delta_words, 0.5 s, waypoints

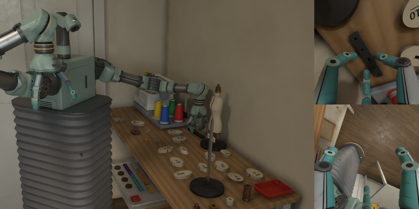R -348 299 1010, 0 100 0, -92 0 -39, 142, tips 0 -82 147, 71 41 147, -71 41 147. L 248 669 1712, 1 100 0, -90 1 -44, 51, tips 0 34 146, 29 -17 147, -29 -17 147. Base. Camera 696, 1 29 96, 100 -3 0

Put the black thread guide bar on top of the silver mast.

Rt500500500i500500500m500500500 L down 11 tipaway 0 close 3t500496500i497502500m503502500
